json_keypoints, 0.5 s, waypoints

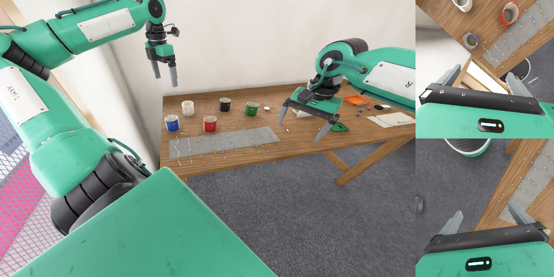R 572 85 247, 0 0 -100, 0 100 0, 110. L 406 574 323, 0 0 -100, 0 -100 0, 110. Camera 114 60 546, 51 49 -70, 69 -72 0
{"right": {"points": [571.9, 85.3, 366.8, 571.9, 20.2, 246.9, 571.9, 150.2, 246.8]}, "left": {"points": [406.0, 574.1, 443.4, 405.9, 509.0, 323.4, 405.9, 639.0, 323.3]}}

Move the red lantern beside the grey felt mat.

{"right": {"points": [571.9, 85.3, 350.8, 571.9, 20.2, 230.9, 571.9, 150.2, 230.8]}, "left": {"points": [406.0, 574.1, 427.4, 405.9, 509.0, 307.4, 405.9, 639.0, 307.3]}}
